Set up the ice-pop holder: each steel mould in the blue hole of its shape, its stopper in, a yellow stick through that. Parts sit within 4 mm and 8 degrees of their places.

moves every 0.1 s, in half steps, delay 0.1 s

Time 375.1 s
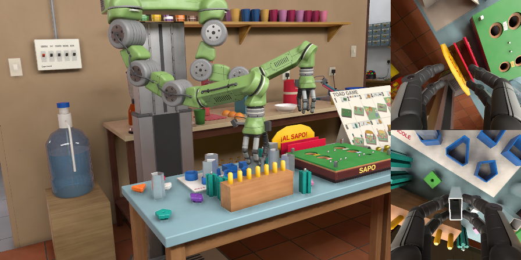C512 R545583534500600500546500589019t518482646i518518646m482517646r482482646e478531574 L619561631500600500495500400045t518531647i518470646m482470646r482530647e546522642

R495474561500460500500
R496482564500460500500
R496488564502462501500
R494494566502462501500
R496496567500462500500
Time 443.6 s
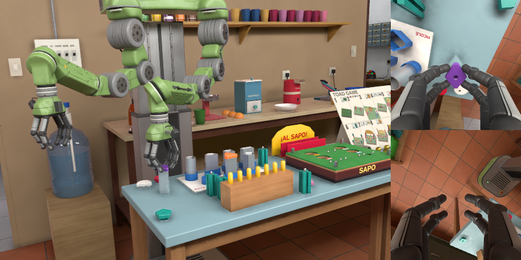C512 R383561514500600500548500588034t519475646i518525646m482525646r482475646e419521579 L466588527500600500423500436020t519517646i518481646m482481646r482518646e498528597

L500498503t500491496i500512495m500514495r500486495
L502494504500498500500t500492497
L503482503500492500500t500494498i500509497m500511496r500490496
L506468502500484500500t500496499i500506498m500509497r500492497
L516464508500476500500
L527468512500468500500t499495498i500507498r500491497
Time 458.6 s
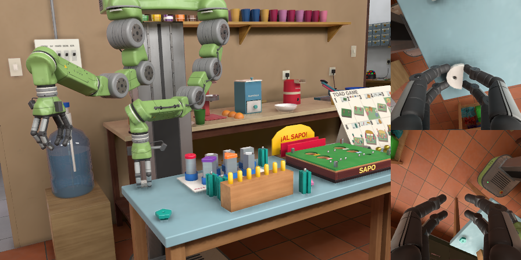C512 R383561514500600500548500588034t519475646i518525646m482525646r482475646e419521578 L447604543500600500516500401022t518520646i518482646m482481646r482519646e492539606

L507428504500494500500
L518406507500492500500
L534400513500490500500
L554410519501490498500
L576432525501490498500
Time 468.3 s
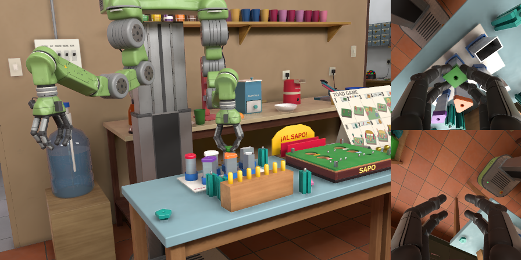C512 R383560514500600500548500588034t519475646i518525646m482525646r482475646e418522578 L526585569501600499596499471014t519515645i518485645m482485645r482514645e520546643

L502524504
L500524506
L502522507t500485494i500521491m500522491r500478490
L502512507t500495499i500508498m500508498r500492498
L503502505t500501500i500500501m500499500r500500501
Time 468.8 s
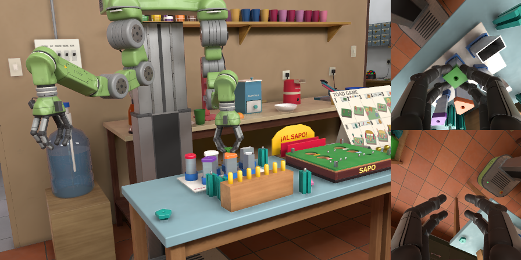C512 R383561514500600500548500588034t519475646i518525646m482525646r482475646e418522578 L526586569501600499596499471015t519515645i518485645m482485645r482515646e520546643

L502502504i500499500m500499500r500501500
Lt500501500i500499500m500498500r500501500
hold
hold
Lt499502500i500499500m500498500r500502500
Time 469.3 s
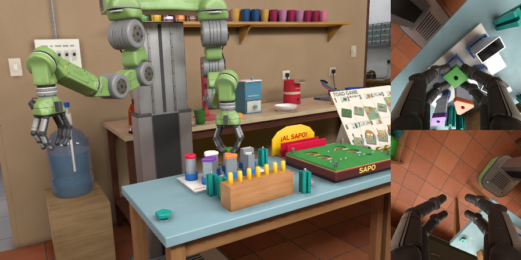C512 R383560514500600500548500588034t519475646i518525646m482525646r482475646e418522578 L526586569501600499596499471019t519517646i518482645m482482645r482517646e520546643

Lt499508500i500493501m500493501r500508500
Lt499510500i500490501m500490501r500511500
Lt499509501i500490501r500511500
Lt500503501i500496501m500496501r500504501
Lt500500501m500500501
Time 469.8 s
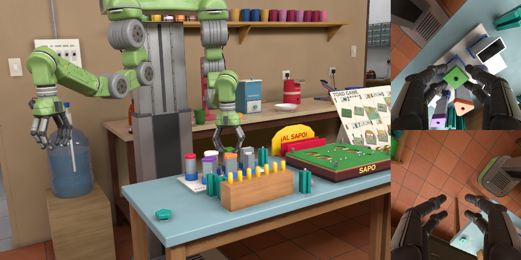C512 R383561514500600500548500588034t519475646i518525646m482525646r482475646e418522578 L526586569500600500596499471037t518527646i518474646m482474646r482527646e520546643

Lm500501500r500498500
Li500501500m500501500
L500496503r500499500
L503478503
L508460499500498500500
L534456481500494500500
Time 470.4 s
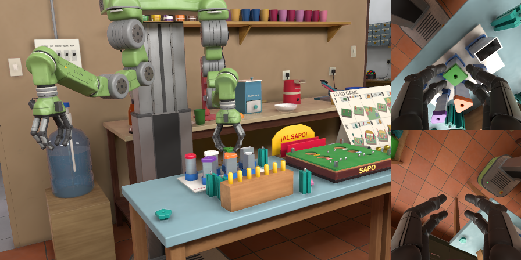C512 R383561514500600500548500588034t519475646i518525646m482525646r482475646e418522578 L527582569501600499596499472036t518526647i518474647m482474647r482526647e520544642

L565462463500492500500
L585484451500492500500
L595508446500492500500
L596522445500492500500
L596526445498492499500
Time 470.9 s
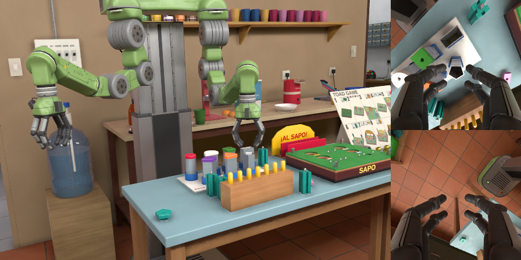C512 R383561514500600500548500588034t519475646i518525646m482525646r482475646e418522578 L551581553499600501598501480036t518526647i518474647m482474647r482526647e526540625

L595528446497492497500
L593528448498492499500
L595528446498490499500
L593528445497490497500
L593532445497492497500
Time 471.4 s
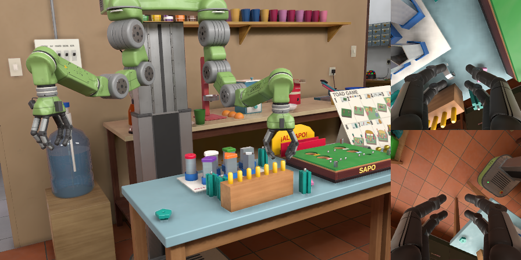C512 R383560514500600500548500588034t519475646i518525646m482525646r482475646e418522578 L576589538500600501599500488036t518526647i518474647m482474647r482526647e539538607

L588536448497492497500
L567544460497492497500
L545546475497494497500
L519534490
L504516498
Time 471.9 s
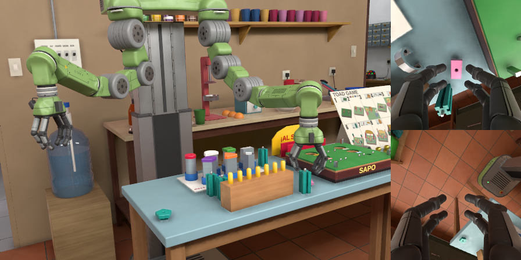C512 R383560514500600500548500588034t519475646i518525646m482525646r482475646e418522578 L589598529500600501600500493036t518526647i518474647m482474647r482526647e549532596

L499506502
hold
hold
L499500502
L499502502
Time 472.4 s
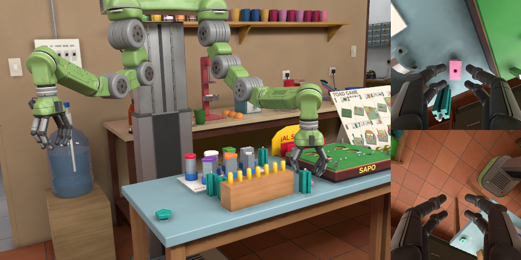C512 R383560514500600500548500588034t519475646i518525646m482525646r482475646e418522578 L589599529501600500600499493036t518526647i518474647m482474647r482526647e549533596

L499512502
L496522502t500497500i500503500m500503500r500497500
L496528502t500495500i500505500m500505500r500495500
L499528502t500495500i500505500m500505500r500495500
L499520504t500495500i500505500m500505500r500495500
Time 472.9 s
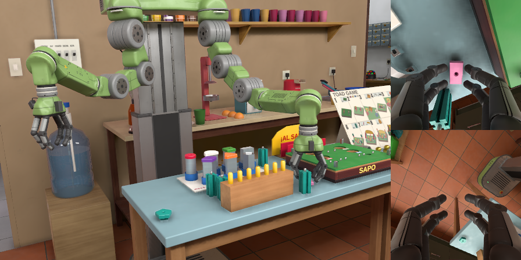C512 R383560514500600500548500588034t519475646i518525646m482525646r482475646e418522578 L588606529501600500600499493027t518521647i518478647m482478647r482522647e549533596

L500506503t500499500i500501500m500501500r500499500
Lt500495499i500507498m500507498r500493498
Lt500491496i500513495m500513495r500487495
L500500503t500488496i500517494m500517494r500483494
L500494503
L500480503500504500500
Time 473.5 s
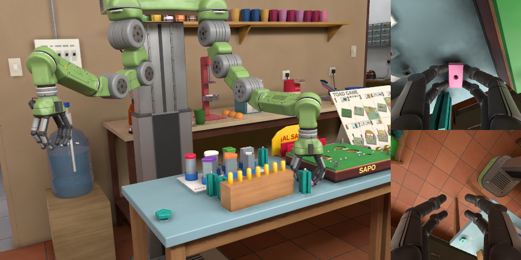C512 R383561514500600500548500588034t519475646i518525646m482525646r482475646e418522578 L588606529501600500600499492023t518519646i518480646m482481646r482519646e549533596

L496464507500512500500
L483450520500522500500t500490496
L469442534500530500500
L456446546500534500500
L448456553502536501500
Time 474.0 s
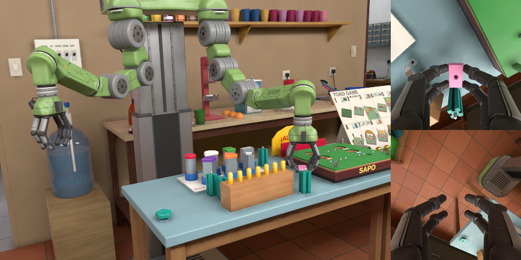C512 R383560514500600500548500588034t519475646i518525646m482525646r482475646e418522578 L583593536501600499596499472023t518519646i518480646m482481646r482519646e544537604

L444468557502536501500
L444474560502536501500
L444478560502536501500
L443480559502536501500
L441482561502534501500
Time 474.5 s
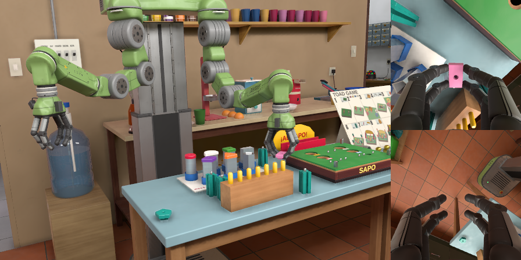C512 R383561514500600500548500588034t519475646i518525646m482525646r482475646e418522578 L568586551501600498581498442023t518519646i518480646m482481646r482519646e533542619

L443480562502534501500
L443480562502536501500
L443480562502536501500
L443480562502536501500
L444482560503536500500
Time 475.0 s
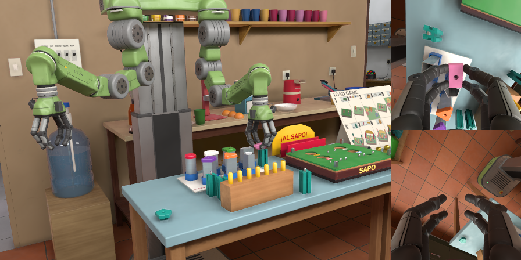C512 R383561514500600500548500588034t519475646i518525646m482525646r482475646e418522578 L552581568500600498558498419023t518519646i518480646m482481646r482519646e523541637

L451492553502532501500
L461502543502526501500
L478508526502516501500
L492510509
L499506502502500501500
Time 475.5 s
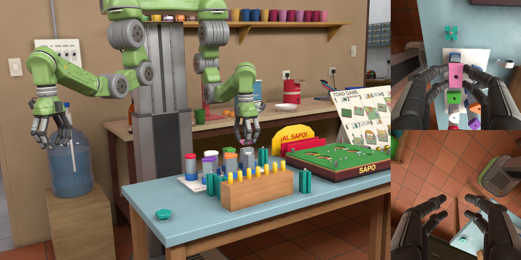C512 R383560514500600500548500588034t519475646i518525646m482525646r482475646e418522578 L544581577500600499541499409023t518519646i518480646m482481646r482519646e519540647

hold
hold
L500500503
Lt500487495i500519493m500519493r500481493
L499508502500502500500t500480491i500528487m500528487r500472487
L497514503500504500500t500479491i500530486m500530486r500470486
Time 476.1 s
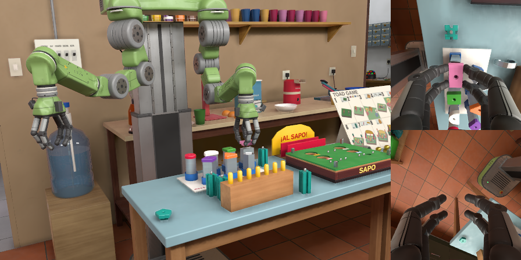C512 R383560514500600500548500588034t519475646i518525646m482525646r482475646e418522578 L544582576500600500541500409022t518519646i518480646m482481646r482519646e519541646

L499518502500504500500t500479490
L500520503
L500520503
L500522503
L500524503
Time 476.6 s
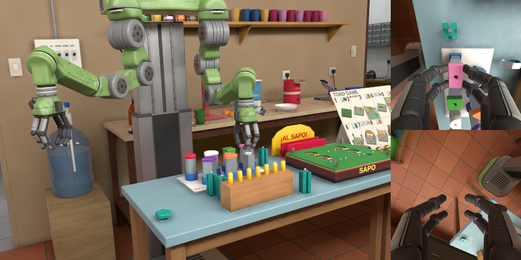C512 R383560514500600500548500588034t519475646i518525646m482525646r482475646e418522578 L544586576500600499540499408022t518518645i518480646m482481646r482518646e519543647

L500524503
L500526503
L500524503t500485494i500524490m500523490r500477490
L500514503t500495499i500509498m500508498r500492498
L500504503t500501500i500500501m500500501r500500501
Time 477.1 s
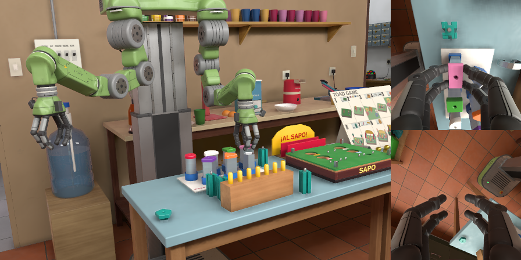C512 R383560514500600500548500588034t519475646i518525646m482525646r482475646e418522578 L544586576500600499540499408022t518518645i518480645m482481645r482519645e519543647

L500504503t500501500i500499500m500499500r500501500
L500504503
R500498503
Li500501500m500501500
R503500503t500496500i500504500m500504500r500496500 L500500503t500503500i500498500m500498500r500502500
